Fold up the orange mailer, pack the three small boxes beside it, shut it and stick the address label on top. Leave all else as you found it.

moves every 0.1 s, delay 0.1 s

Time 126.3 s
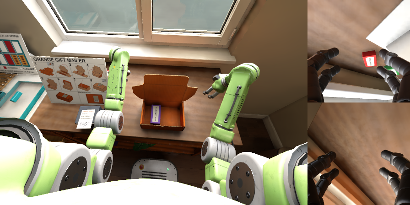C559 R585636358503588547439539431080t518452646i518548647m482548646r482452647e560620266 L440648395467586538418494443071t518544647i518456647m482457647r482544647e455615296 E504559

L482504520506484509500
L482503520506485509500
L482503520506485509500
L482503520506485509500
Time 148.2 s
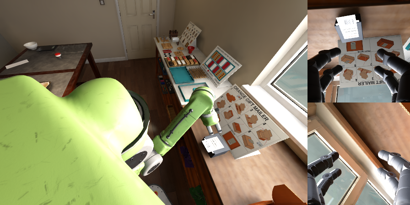C548 R673610195564577504433553552070t518457646i518543647m482543646r482457647e577614200 L574632330549586513488492599064t518540647i518460647m482461647r482539647e491624288 E554549

B525521583
B526521584
B526521583
B524520581
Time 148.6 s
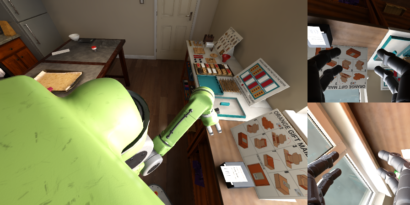C548 R673610195564577504433554551070t518457646i518543647m482543646r482457647e577614200 L574632330549586513488492599064t518540647i518460647m482461647r482539647e491624288 E554549

B524520579
B523519577
B522518573
B521517569
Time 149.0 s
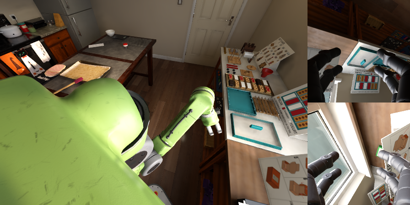C548 R673610195564577504433554551070t518457646i518543647m482543646r482457647e577614199 L574632330549586513488492599064t518540647i518460647m482461647r482539647e491624287 E554549

B520516563
B518514557
B516512551
B514511545
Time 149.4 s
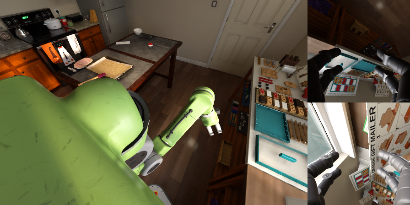C548 R673610195564577504433554551070t518457646i518543647m482543646r482457647e577614197 L574632330549586512488492599064t518540647i518460647m482461647r482539647e492624286 E554549

B512509538
B509507530
B507505523
B505504515
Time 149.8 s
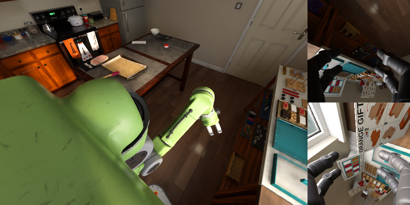C548 R673610195564577504433554551070t518457646i518543647m482543646r482457647e576614196 L574632330549586512488492599064t518540647i518460647m482461647r482539647e493624286 E554549

B503502507
B505499501
B514494499
B526490500
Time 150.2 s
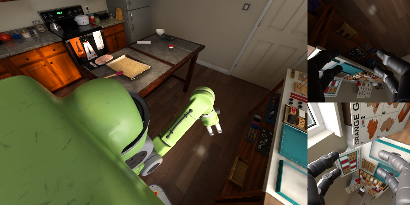C548 R673609195565576504433554551070t518457646i518543647m482543646r482457647e579614196 L575632330550586513488492599064t518540647i518460647m482461647r482539647e496624286 E554549

B537487500
B544485500
B548484500
B547484501
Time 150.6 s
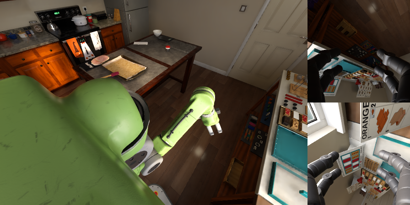C548 R674610195564576504433554551070t518457646i518543647m482543646r482457647e580614197 L575632331549586513488492599064t518540647i518460647m482461647r482539647e497624288 E555549

B543486501
B535488500
B525492500
B512496500
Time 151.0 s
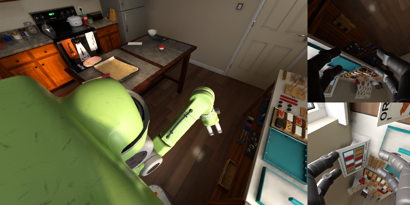C549 R672610194564577504433553551070t518457646i518543647m482543646r482457647e575614195 L573632330549586513488492599064t518540647i518460647m482461647r482539647e491624285 E554549

hold
hold
hold
hold
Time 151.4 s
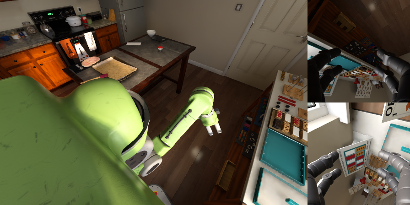C548 R673609195565576504433554552070t518457646i518543647m482543646r482457647e577614195 L574632330550586513488492599064t518540647i518460647m482461647r482539647e493624286 E554549

hold
hold
hold
hold
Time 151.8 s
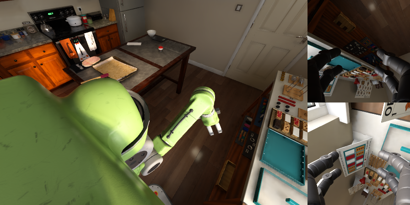C548 R673610195564577504433553551070t518457646i518543647m482543646r482457647e576614195 L574632330549586513488492599064t518540647i518460647m482461647r482539647e493624286 E554549

hold
hold
E493501
R500500501 E477501
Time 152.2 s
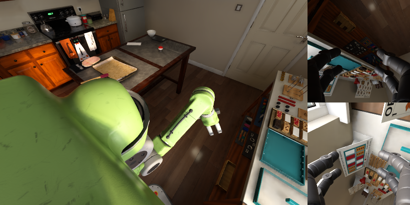C548 R673610195564576504433554551070t518457646i518543647m482543646r482457647e577614196 L574632330549586513488492599064t518540647i518460647m482461647r482539647e493624286 E554549

E454501
E427502
E400502
E375503
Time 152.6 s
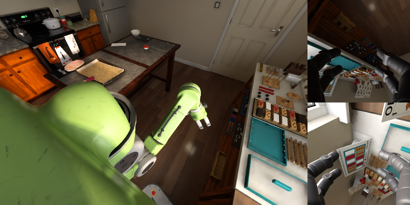C549 R677610232562577517424554536070t518457646i518543647m482543646r482457647e582614212 L552632344546586523468492594064t518540647i518460647m482461647r482539647e481624283 E542549

E355503
E340504
E331504
E326504
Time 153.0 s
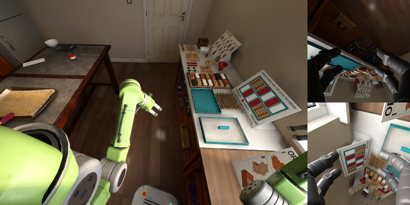C550 R642609335540576550417554485070t518457646i518543647m482543646r482457647e577614264 L476632352524586545419492557064t518540647i518460647m482461647r482539647e454624262 E506550

E327504
E333504
E346503
E364503
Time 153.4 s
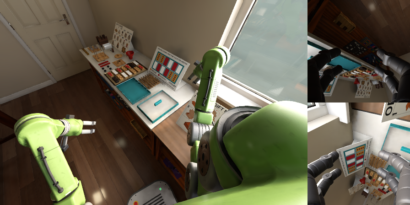C551 R534609404495577564449554432070t518457646i518543647m482543646r482457647e535614307 L400631303487586549401492487064t518540647i518460647m482461647r482539647e445624222 E464551

E386503
E411502
E440501
hold
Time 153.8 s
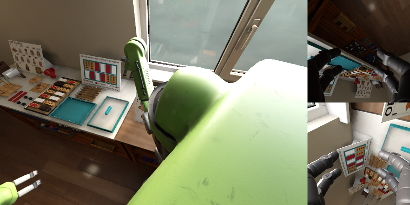C551 R449609399466577555487554417070t518457646i518543647m482543646r482457647e495613314 L378631248465586537419492442064t518540647i518460647m482461647r482539647e455623198 E436551

hold
hold
hold
hold
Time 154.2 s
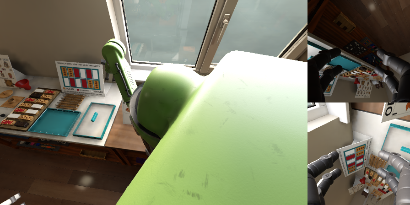C551 R437609395462577552493554416070t518457646i518543647m482543646r482457647e489613313 L377631239463586535423492436064t518540647i518460647m482461647r482539647e458623194 E432551

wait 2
R514501505497505499500
R528503513494510498500
R537504518492512498500
R541505520491514497500
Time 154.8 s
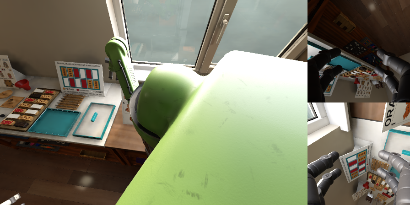C551 R447611400469581550484547413070t518457646i518543647m482543646r482457647e491610317 L377631239463586535423492436064t518540647i518460647m482461647r482539647e458623194 E432551

R543505521491515497500
R543505520491515497500
R543506520491515496500
R542507520490515496500
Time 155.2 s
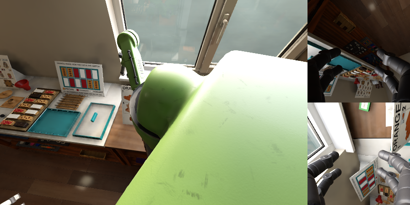C551 R465614409484589543467536413070t518457646i518543647m482543646r482457647e494604324 L377631238463586535423492436064t518540647i518460647m482461647r482539647e458623194 E432551

R540514519490514497500
R538522517489512497500
R532533513489508496500
R524540510489505497500
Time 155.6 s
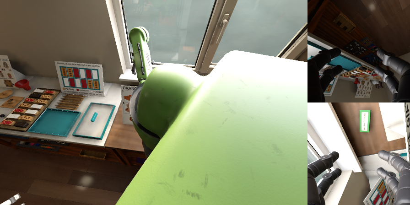C551 R481624417494596528453523415070t518457646i518543647m482543646r482457647e498599332 L377631238463586535423492436064t518540647i518460647m482461647r482539647e458623194 E432551

R517545507489502497500
R514546505489500498500
R513547503490500498500
R512546503490500498500
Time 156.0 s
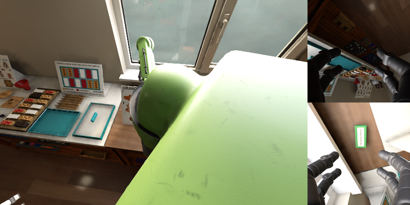C551 R488644420498599511452509413070t518457646i518543647m482543646r482457647e500601339 L377631238463586535423492436064t518540647i518460647m482461647r482539647e458623194 E432551

R511542503491500499500
R509534503494500499500
R505520501497500499500
hold
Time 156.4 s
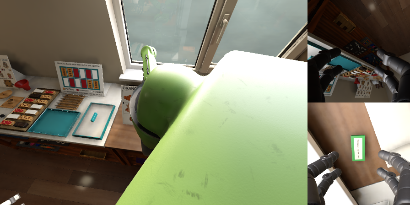C551 R492659421500600500452500412070t518457646i518543647m482543646r482457647e500602344 L377631238463586535423492436064t518540647i518460647m482461647r482539647e458623194 E432551

hold
hold
hold
R501499499
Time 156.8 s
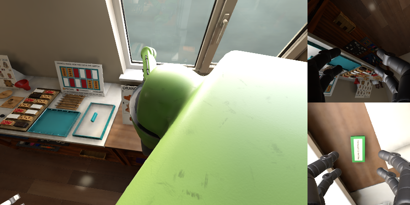C551 R492659421500600500452500412070t518457646i518543647m482543646r482457647e501603344 L377631238463586535423492436064t518540647i518460647m482461647r482539647e458623194 E432551

R499507500t500501500i500499500m500499500r500501500
R494520502
R490533503
R488541504
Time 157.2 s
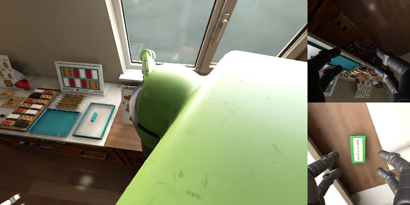C551 R490667422500600500452500412069t518458646i518543647m482542646r482458647e499605345 L377631238462586535423492436064t518540647i518460647m482461647r482539647e458623194 E432551

R489543503
R493541502
R498537502
R500534501
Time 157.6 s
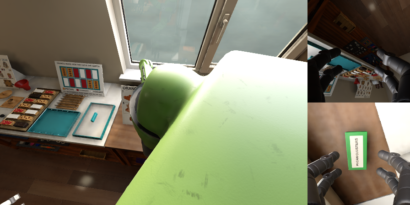C551 R487685424500600499452499412068t518458646i518542647m482542646r482458647e498607349 L377631238463586535423492436064t518540647i518460647m482461647r482539647e458623194 E432551

R501525500
R501512499
hold
hold
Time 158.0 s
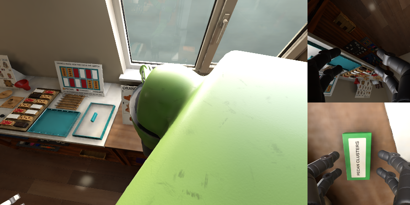C551 R486692424500600500452500412068t518458646i518542647m482542646r482458647e497607350 L377631238463586535423492436064t518540647i518460647m482461647r482539647e458623194 E432551

hold
hold
R500505499
R501512499
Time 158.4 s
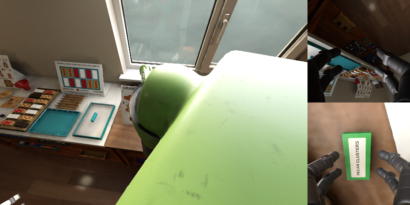C551 R486693424500600500452500412068t518458646i518542647m482542646r482458647e497607351 L377631238463586535423492436064t518540647i518460647m482461647r482539647e458623194 E432551

R501515499
R501513500
R501506499
hold
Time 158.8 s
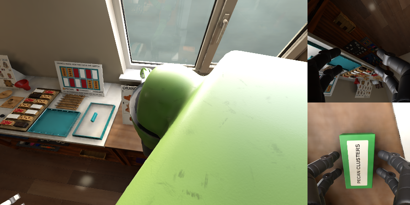C551 R486699424500600500452500412068t518458646i518542647m482542646r482458647e497603355 L377631238463586535423492436064t518540647i518460647m482461647r482539647e458623194 E432551

R501499497
Rt500503500i500497500m500497500r500503500
Rt500508500i500492500m500491500r500508500
Rt500512500i500488500m500488500r500512500
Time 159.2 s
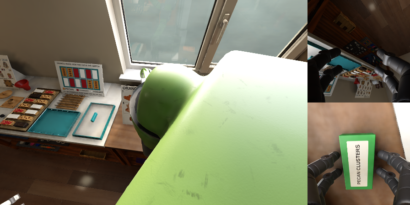C551 R487699424500600500452500412063t518461646i518540647m482540646r482461647e497603355 L377631238463586535423492436064t518540647i518460647m482461647r482539647e458623194 E432551

Rt500511500i500488500m500488500r500512500
Rt500503500i500496500m500496500r500504500
Rt500506499i500489498m500489498r500510498
Rt500512497i500481495m500481495r500518495
Rt500514496i500479494m500479494r500520494
Rm500480495r500519495
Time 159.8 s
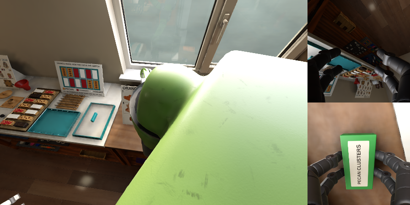C551 R487699424500600500452500412049t518468646i518533646m482533646r482468646e497603355 L377631238463586535423492436064t518540647i518460647m482461647r482539647e458623194 E432551

Ri500481495
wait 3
R501490498
R501481497
R500476495
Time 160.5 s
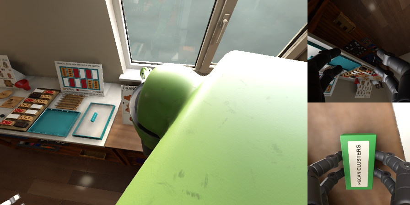C551 R487696424500600500452500412049t518468646i518533646m482533646r482468646e497606352 L377631238463586534423492436064t518540647i518460647m482461647r482539647e458623194 E432551

R500471495
R500466496
R501460497
R501454497
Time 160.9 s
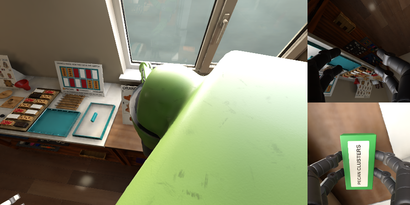C551 R486682424500600501452501412049t518468646i518533646m482533646r482468646e498606347 L377631238463586534423492436064t518540647i518460647m482461647r482539647e458623194 E432551

R500450497
R500448498
R500447498500500501500
R499447497502500501500
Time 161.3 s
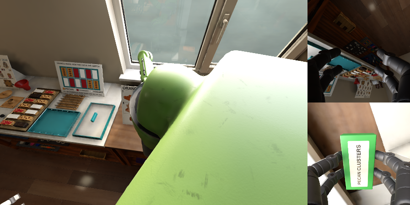C551 R486660423500600502452501412049t518468646i518533646m482533646r482468646e498599345 L377631238463586534423492436064t518540647i518460647m482461647r482539647e458623194 E432551

R496447496504500501500
R494447495507500501500
R492448493511500502500
R489449492513499502500
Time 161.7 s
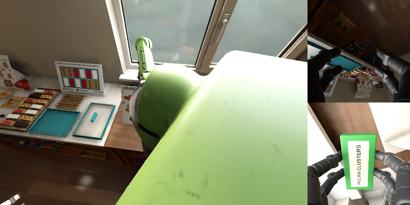C551 R484638422498599514452511413049t518468646i518533646m482533646r482468646e498594339 L377631238463586534423492436064t518540647i518460647m482461647r482539647e458623194 E432551

R487450491515499502500
R484451491516499503500
R479456487515497504500
R473461484514494505500
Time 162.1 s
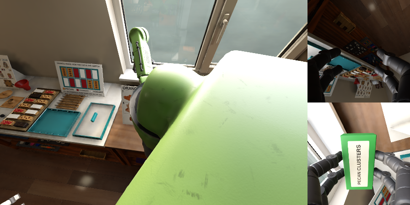C551 R477617419493593536453529417049t518468646i518533646m482533646r482468646e496595329 L377631238463586534423492436064t518540647i518460647m482461647r482539647e458623194 E432551

R466470480512492505500
R462478477510490505500e491513484 Le500499500
R458485475508488505500
R457490474507487505500
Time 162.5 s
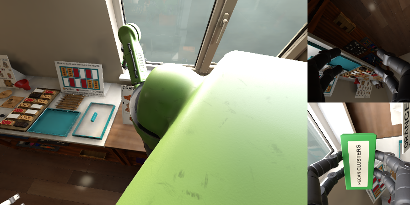C551 R460606410481585549463540416049t518468646i518533646m482533646r482468646e493599321 L377630238463586534423492436064t518540647i518460647m482461647r482539647e458622194 E432551

R457492474506486505500
R457493474506486505500
R457493474506486505500
R457493474506486505500
